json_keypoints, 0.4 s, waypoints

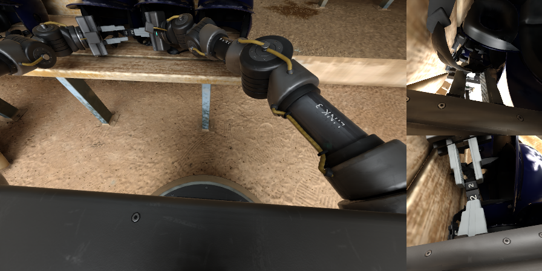R 718 290 54, 34 93 -17, 31 7 95, 0. L 696 341 58, 50 -86 -9, 29 7 95, 22. Head 4 59. Camera 118 5 323, 51 3 -86, 7 -100 0
{"right": {"points": [677.8, 178.9, 75.0, 715.0, 289.3, 44.7, 721.1, 290.7, 63.7]}, "left": {"points": [636.0, 444.5, 68.8, 702.3, 342.8, 77.9, 690.1, 339.8, 37.9]}, "head": [0.067, 1.029]}

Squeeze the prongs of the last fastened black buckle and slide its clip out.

{"right": {"points": [677.9, 179.1, 74.7, 710.8, 288.6, 31.0, 725.5, 291.8, 76.5]}, "left": {"points": [635.9, 444.7, 68.7, 699.1, 342.2, 67.3, 693.2, 340.8, 48.2]}}
